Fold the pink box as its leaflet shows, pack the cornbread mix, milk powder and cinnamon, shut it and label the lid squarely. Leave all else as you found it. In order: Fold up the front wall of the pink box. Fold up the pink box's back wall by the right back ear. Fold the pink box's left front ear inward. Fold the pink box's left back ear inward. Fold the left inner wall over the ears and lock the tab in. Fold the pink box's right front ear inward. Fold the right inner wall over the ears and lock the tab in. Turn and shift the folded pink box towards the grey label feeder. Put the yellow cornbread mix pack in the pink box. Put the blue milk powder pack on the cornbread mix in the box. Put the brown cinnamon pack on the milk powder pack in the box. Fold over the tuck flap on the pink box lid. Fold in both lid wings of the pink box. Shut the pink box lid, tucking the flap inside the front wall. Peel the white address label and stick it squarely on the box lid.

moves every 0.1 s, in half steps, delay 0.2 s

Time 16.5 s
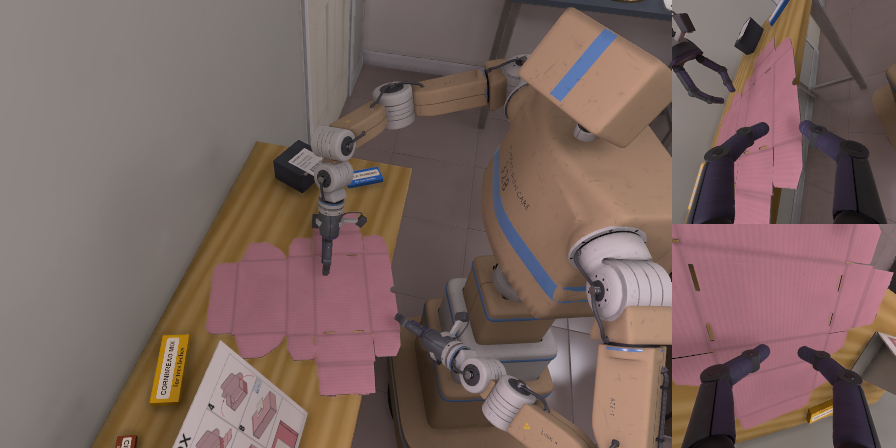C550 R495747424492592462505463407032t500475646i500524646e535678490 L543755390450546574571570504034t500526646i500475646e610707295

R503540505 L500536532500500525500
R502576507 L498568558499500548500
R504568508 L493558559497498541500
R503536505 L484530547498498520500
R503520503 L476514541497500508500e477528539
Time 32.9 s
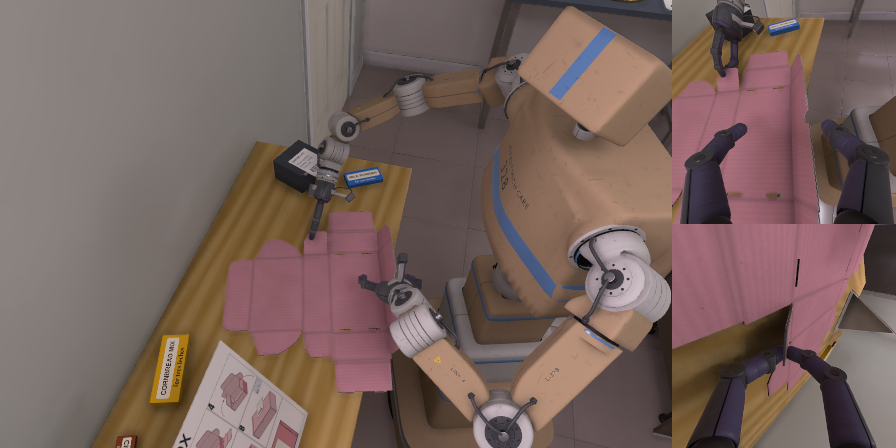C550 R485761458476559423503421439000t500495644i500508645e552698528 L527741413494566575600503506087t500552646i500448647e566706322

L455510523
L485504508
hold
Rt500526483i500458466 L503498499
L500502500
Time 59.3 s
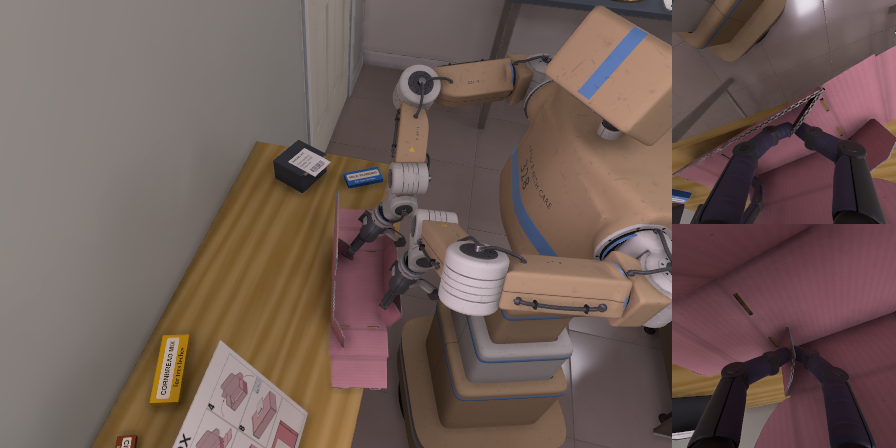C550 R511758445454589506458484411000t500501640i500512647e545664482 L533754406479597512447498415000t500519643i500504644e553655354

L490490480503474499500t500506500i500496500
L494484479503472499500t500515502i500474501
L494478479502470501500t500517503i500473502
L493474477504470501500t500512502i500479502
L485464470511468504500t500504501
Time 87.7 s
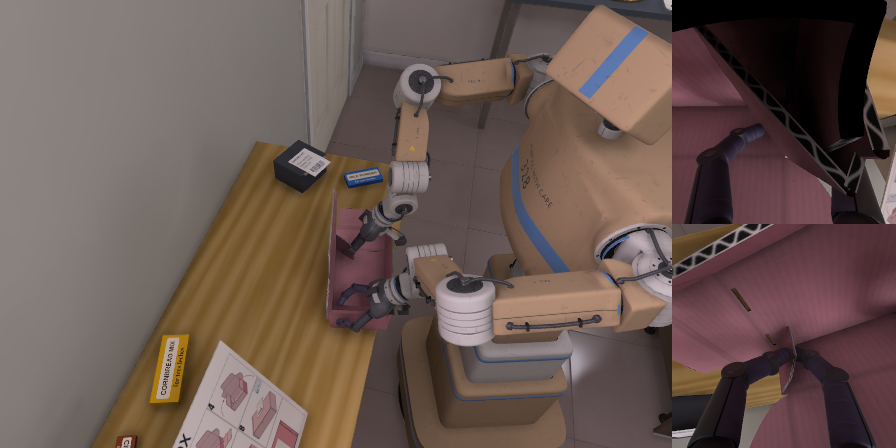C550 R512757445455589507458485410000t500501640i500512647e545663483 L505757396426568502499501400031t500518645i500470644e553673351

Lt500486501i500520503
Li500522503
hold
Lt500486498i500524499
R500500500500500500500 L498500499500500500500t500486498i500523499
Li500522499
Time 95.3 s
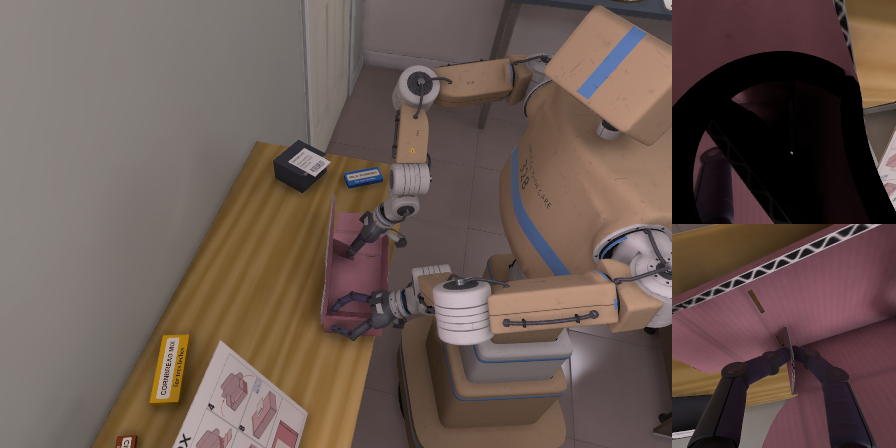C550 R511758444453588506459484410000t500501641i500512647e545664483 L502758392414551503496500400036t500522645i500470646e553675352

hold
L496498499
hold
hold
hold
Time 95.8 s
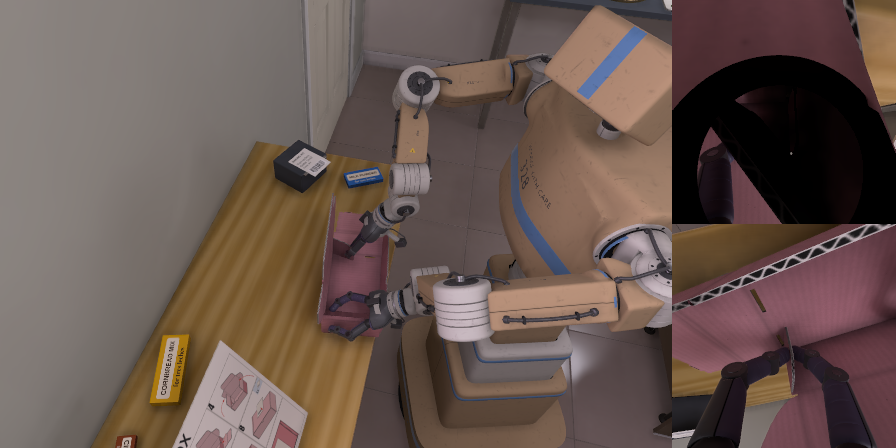C550 R511758444453588506459484410000t500501641i500512647e545664483 L501758392414551503496500400035t500522645i500470646e553674352

L501498498509502499500
L501496498520504498500e497474489
L501496498524504497500e499478478
L501496498525504496500t500499500e502488469
L501498498520504496500e506504458
L501500498517504499500e509520453
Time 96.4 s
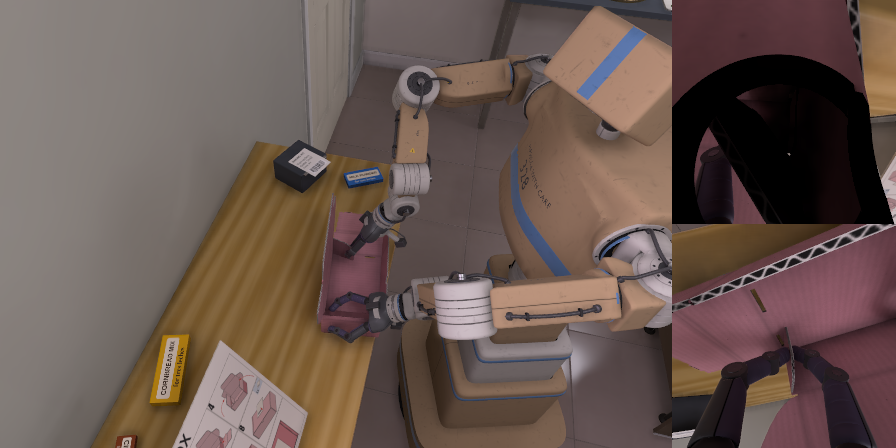C550 R511758444453588506459484410000t500501641i500512647e545664483 L501758392415551512494514401034t500522645i500471646e553670348

L500502500510502501500t500499500
L497506501e505518491
L497510501501502503500e503520497
L497512501e502520501
L499514502501500504500t500499500i500505500e503520503
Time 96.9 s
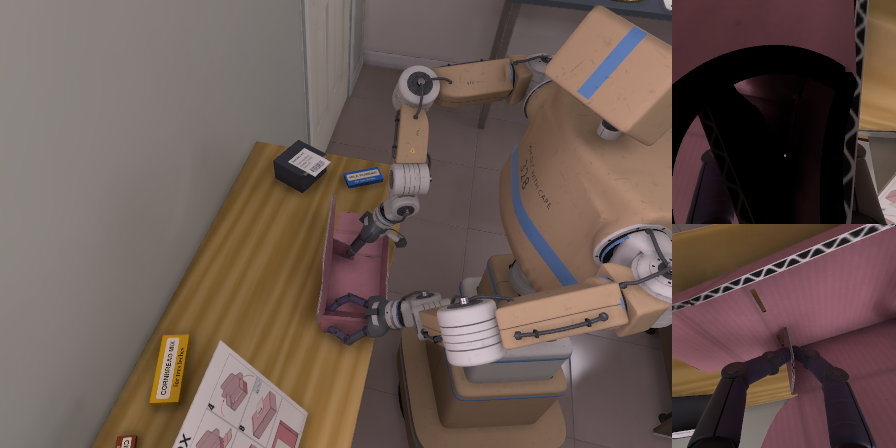C550 R511758444453588506459484410000t500501641i500512647e545664483 L501758392416551518493524403033t500521645i500472646e555675340

L497516501e503522509
L497518501e502522513
L497520501e501522515
L497520501e498520518
L497520501
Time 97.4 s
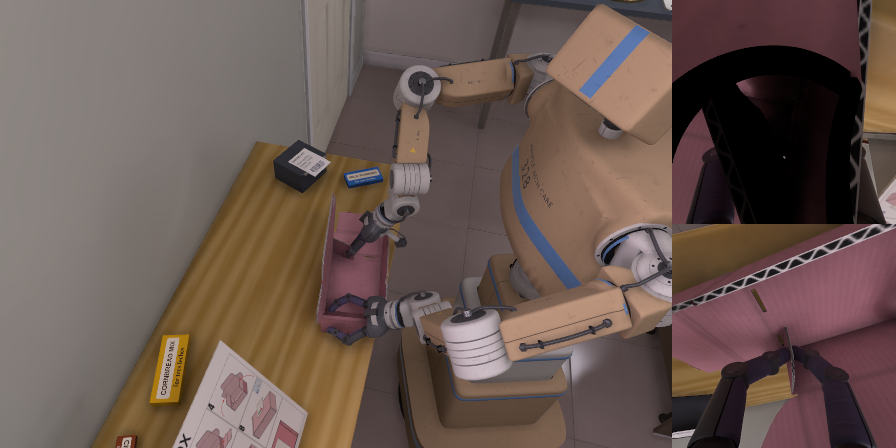C550 R511758444453588506459484410000t500501641i500512647e545664483 L501759392416552518494524403032t500521645i500473646e556677337

hold
hold
L497522501t500496499i500508498
Lt500485495i500524492e501522522
L499524502t500474488i500539482
L499526502t500470484i500545475e501528522
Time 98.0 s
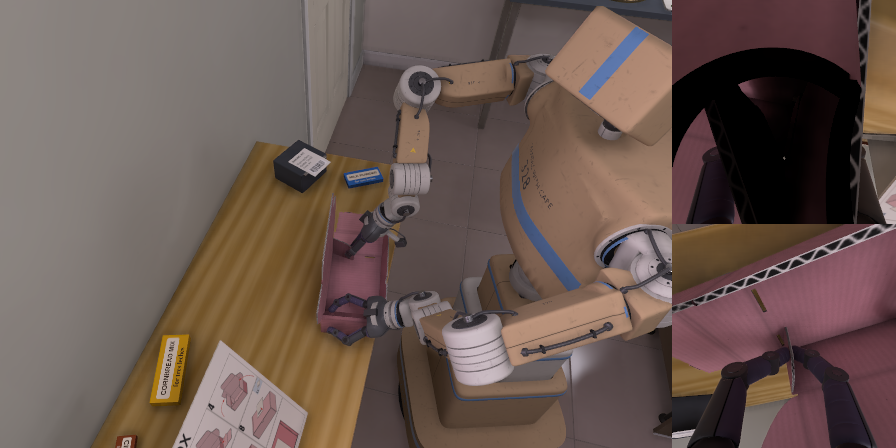C550 R511758444453588506459484410000t500501641i500512647e545664483 L501759392417552518494524403031t500521645i500473646e557678336

L501528504t500470484e501530522
Lt500469483i500545474e500528525
hold
L501530503i500544475
hold
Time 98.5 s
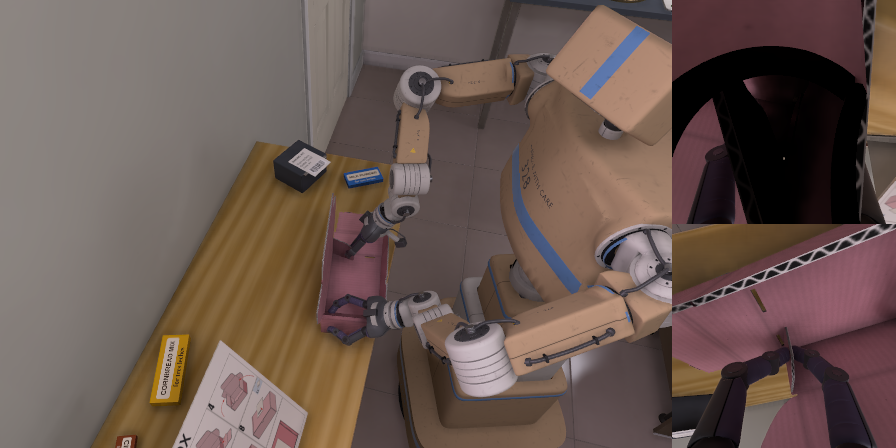C550 R511758444453588506459484410000t500501641i500512647e545664483 L501759392417552519495526404026t500519645i500477645e558681334

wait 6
Lt500473487i500538481
L503530503t500479491i500530487e496522530
Lt500485495i500521493e500528525
Lt500489497i500515496
L505532504t500491498i500512497e499524529
L504534506t500492498i500510498e499528527
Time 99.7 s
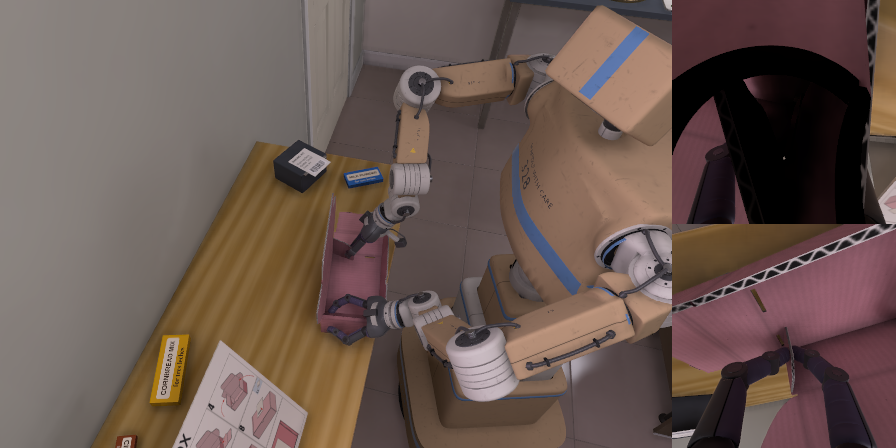C550 R511758444453588506459484410000t500501641i500512647e545664483 L501759392417552519495526404027t500520645i500476646e559683332

L504536506t500493498i500508498e499530529
L504538508t500494498i500507498e500530532
L506540508i500506498e499530534
L506542506t500495499i500505499e499530534
Li500504499e498526533
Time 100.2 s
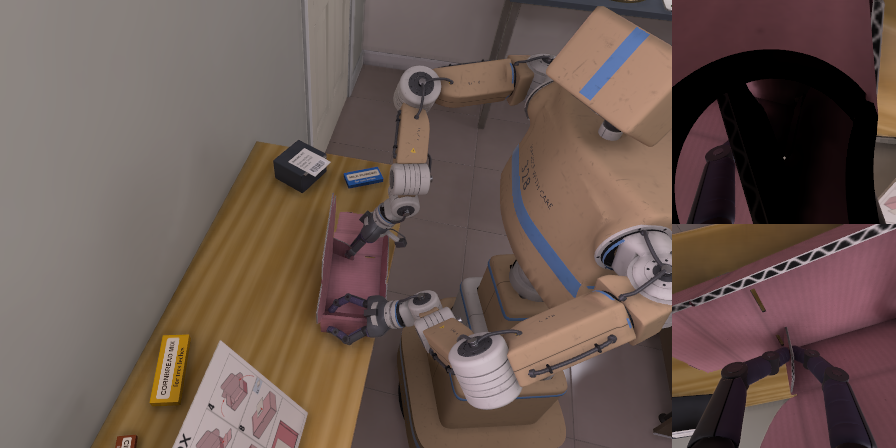C550 R511758444453588506459484410000t500501641i500512647e545664483 L501759393416552519495527404029t500522646i500476646e560686331

hold
hold
hold
R506514502 L507538504t500495499i500503499
R506508500499502496500 L507534504e499522529
R502504494499506497500 L507528504e501524523
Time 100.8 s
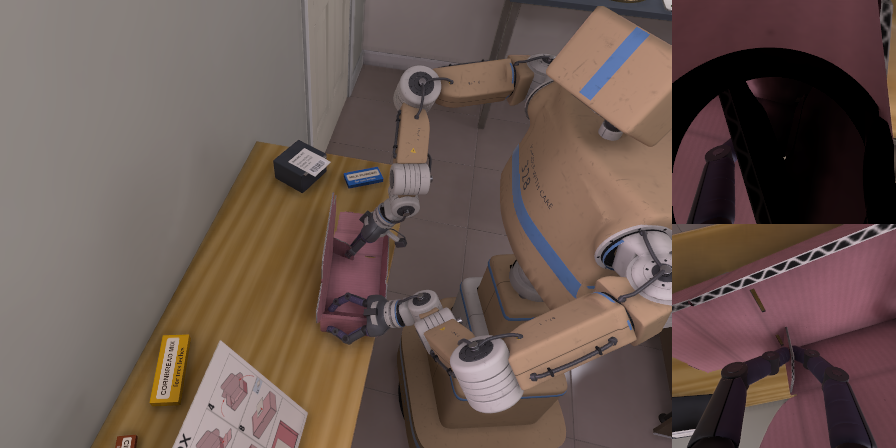C550 R511758444453588506459484410000t500500641i500512647e545664483 L501759393416551519495528404030t500523646i500476646e560686330

R496502486497512497500 L506524502e499520523
R489500477495520496500 Le498518525
R486500472493526496500
R485502474491528495500
R485502476491526495500
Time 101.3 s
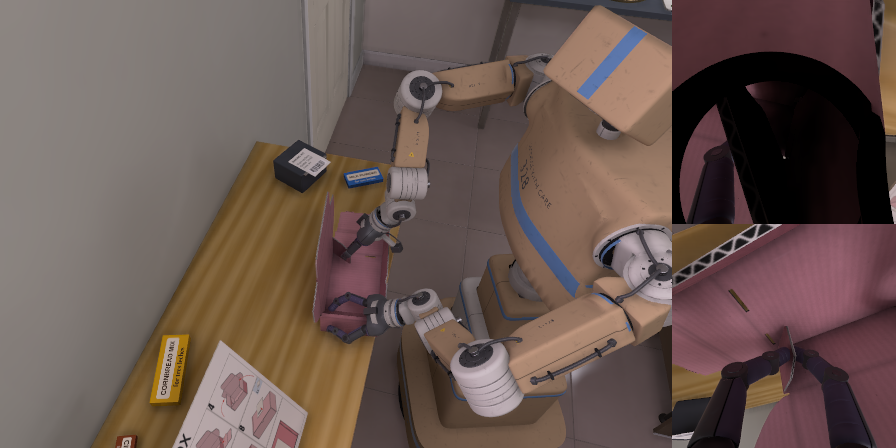C550 R508757440454588510447481418000t500500641i500511647e546665477 L501759393417552518494525403031t500522646i500475646e562688329

R484502480491524495500
R485504480491520495500
R493504483492512497500
hold
hold
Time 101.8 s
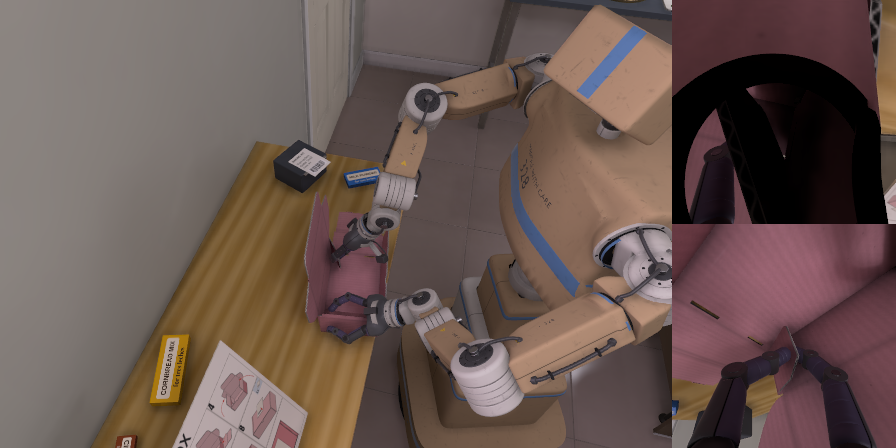C550 R503757437458590514430478432000t500500641i500511647e548668471 L501759393416552518495525403031t500522646i500475646e562688329

hold
R516502497501484496500t500511494i500474486
R526500504506472496500t500499500i500499500
R528498511506468496500t500498500i500502500
R527496513506470494500t500496500i500504499
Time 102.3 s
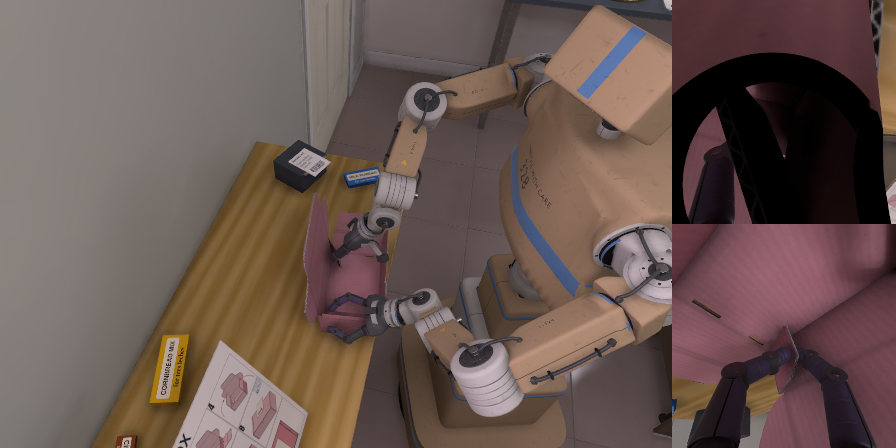C550 R505756438457589512437480425000t500500641i500512648e547667473 L501759393416552518495525403031t500522646i500475646e562688329

R524492516506472494500t500488502i500509499e492480531
R521488520506472494500t500469504i500522498e491474533
R520474521503468491500t500461504i500530499
R523464520501462484500t500458502i500535499
R525452519496460475500t500459501i500537500
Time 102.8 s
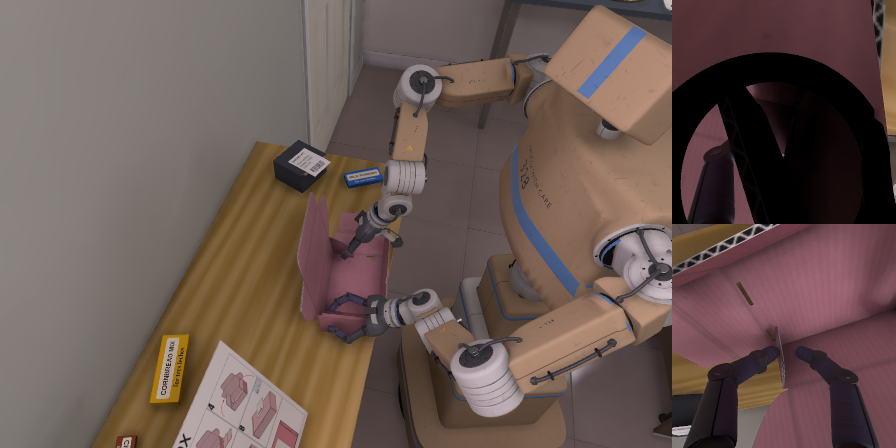C550 R511753442459591505460487409042t500472646i500531647e545660483 L501759393417552518494525403031t500522646i500475646e562688329

R524446516489464469500t500466500i500531500
R516458522480490466500t500479499i500522499
R510476527471518465500t500492499
R504486531465538461500
R502494532463548460500
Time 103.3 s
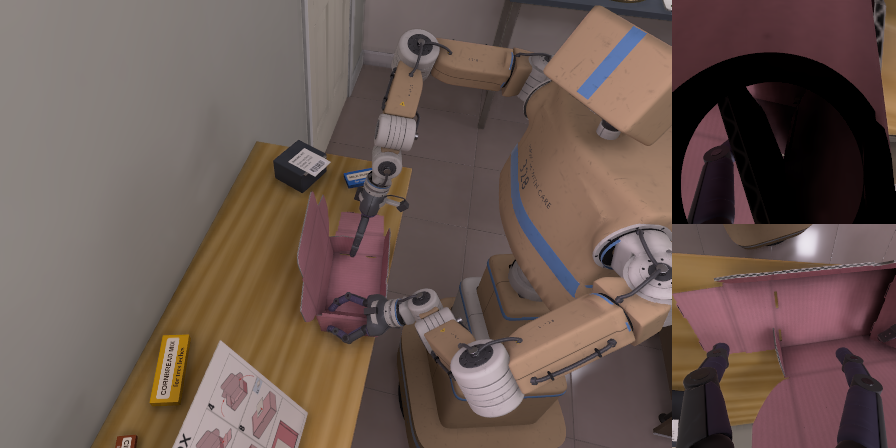C550 R516743448484598485471481406126t500426646i500573647e545653504 L501759393417552518494525403031t500522646i500475646e562688329

R500496532462552462500e518530578
R501498534463554460500
R501498534465552461500
R502496532464552463500
R504498533464552463500
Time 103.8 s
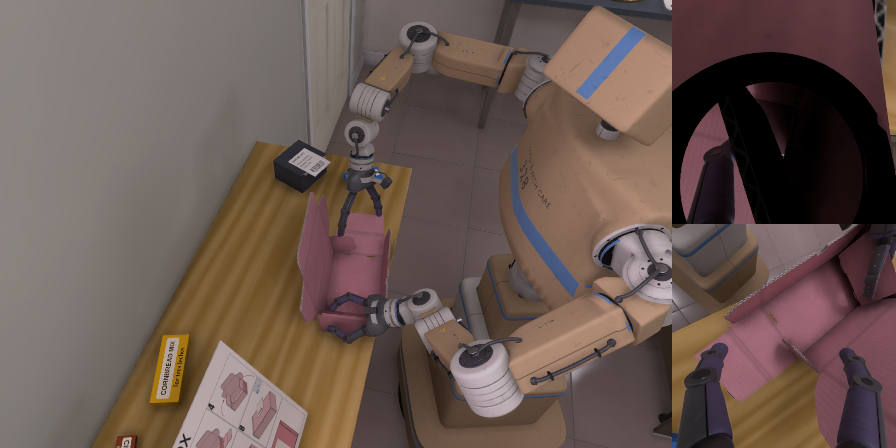C550 R517742456505589454424473441126t500426646i500574646e551662526 L501759393417552518494525403031t500522646i500475646e562688329

R504498533462552462500
R504498531462552462500
R504498531464552463500
R504498531464552463500
R506498527465548465500
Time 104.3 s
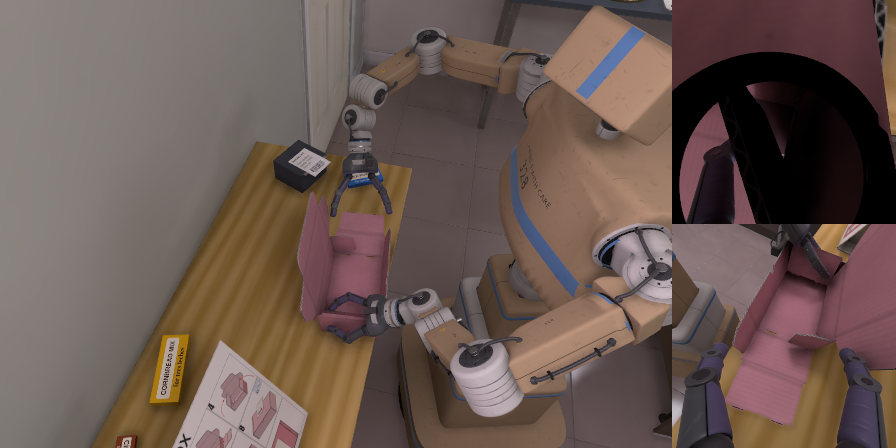C550 R517741464502566425400494492126t500426646i500574646e563676543 L501759393417552518494525403031t500522646i500475646e562688329

R505498516477528480500
R503498505492510493500
hold
R501498496
hold
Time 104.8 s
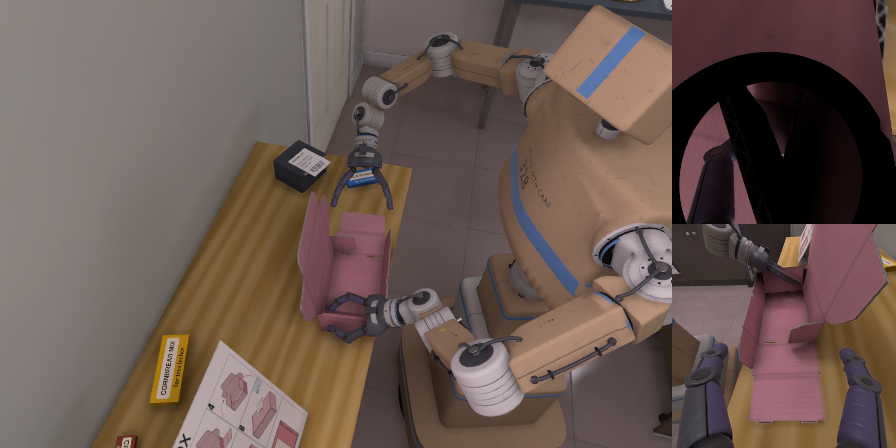C550 R518740468493553415402511515126t500426646i500574646e572681549 L501759393417552519494525403031t500522646i500475646e562688329

hold
hold
R501500496
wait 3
Rt500498499i500501499
Rt500491495i500509496
Rt500481488i500519489
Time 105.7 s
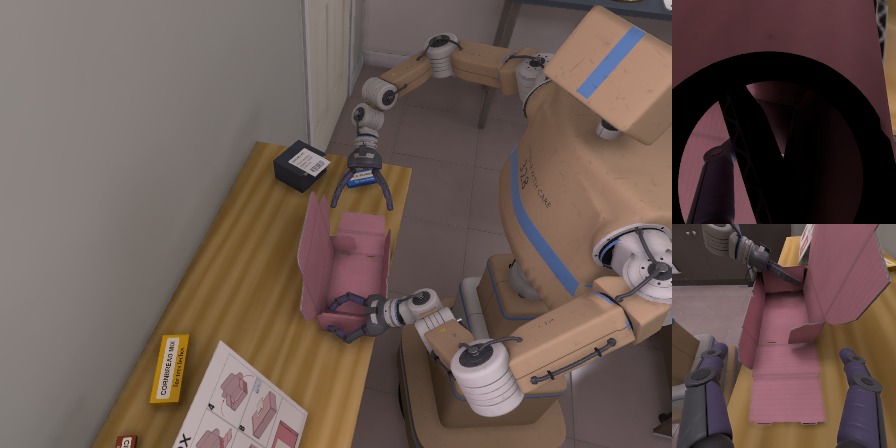C550 R518741468493553415402511515126t500425646i500574646e571682549 L501759393417552519494525403031t500522646i500474646e562688329

Rt500477483i500525485
Rt500481485i500521486
hold
Ri500505495
hold
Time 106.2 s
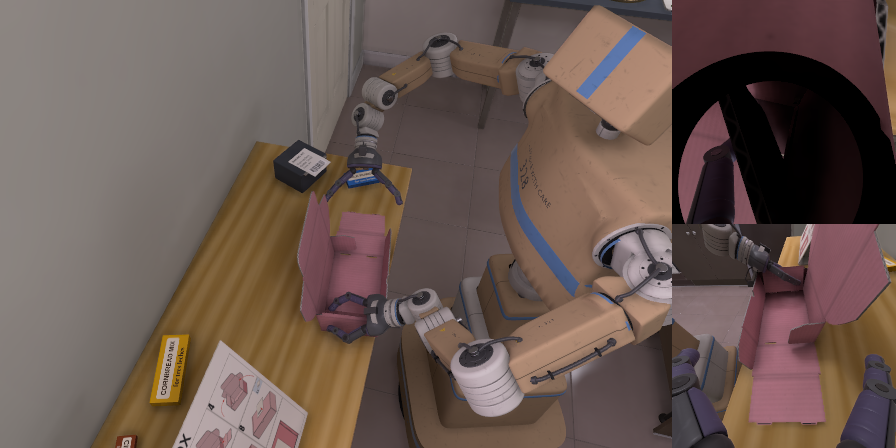C550 R518741468493553415402511515126t500400628i500601631e571682549 L501759393417552519494525403031t500522646i500474646e562688329

hold
R501514473499502502500
R501530448
R499536439499502502500e477522469
R499534441e479522468
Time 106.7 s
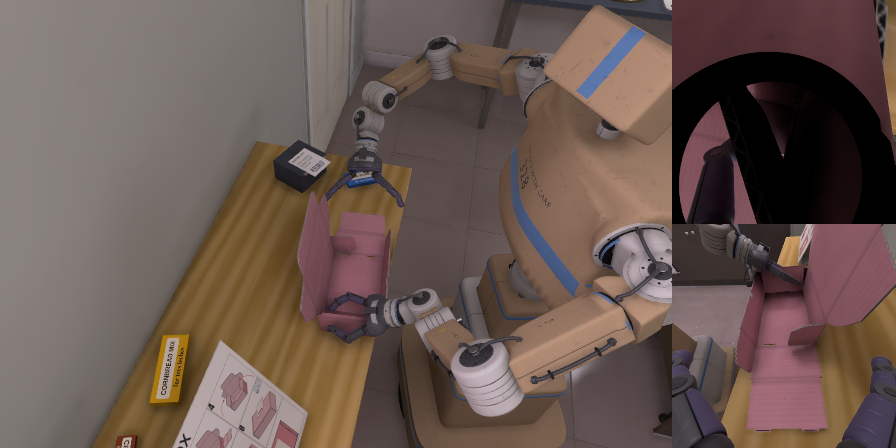C550 R518744462493553415402511515126t500398627i500601629e570685547 L501759393417552519494525403031t500522646i500474646e562688329

R498526449501502503500
R499522453
R499520458
R498518461
R499510477
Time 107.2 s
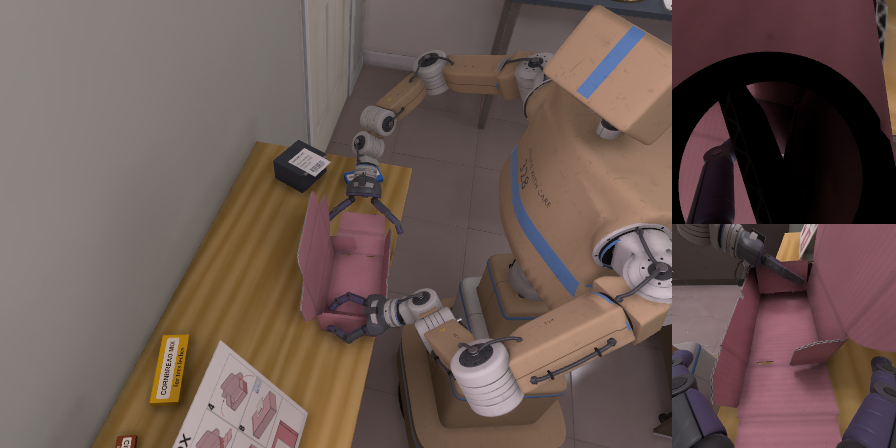C550 R517752449491553415402510516126t500398627i500601629e565690539 L501759393417552519494525403031t500522646i500474646e562688329

hold
hold
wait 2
Rt500506505i500493504
Rt500512510i500487509
Ri500487508
